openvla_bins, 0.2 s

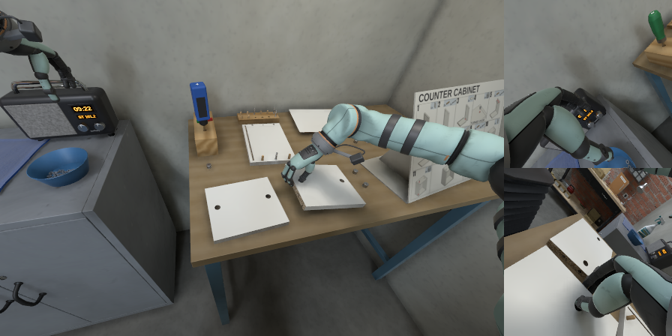R 122 39 551, -6 73 68, -97 11 -21, 10, tips 13 28 104, 16 50 104, 3 51 105. L -420 -174 435, -4 72 69, 22 68 -70, 62, tips 13 -2 105, 18 -77 106, 3 -76 105. Base. Head -14 32. Camera 439, 5 -73 -68

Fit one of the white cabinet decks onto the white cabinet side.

130 114 115 121 108 149 0 128 128 128 128 128 128 128 128 128 128 128 128 128 128 128 198 128 128 128 128 128 128 128 128 128 128 128 128 128 128
